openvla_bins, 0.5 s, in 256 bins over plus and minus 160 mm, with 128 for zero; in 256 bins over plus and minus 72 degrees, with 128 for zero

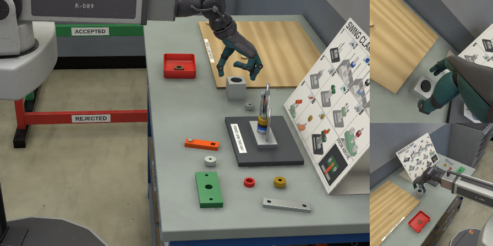R 151 -141 1693, -13 86 49, 99 7 15, 76, tips 15 1 122, 24 93 122, 6 92 123, -9 31 78, -18 32 70. Camera 1661, 3 -86 -50

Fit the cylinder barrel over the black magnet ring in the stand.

128 143 137 128 128 128 192 128 129 128 128 128 128 128 128 128 128 128 129 128 128 129
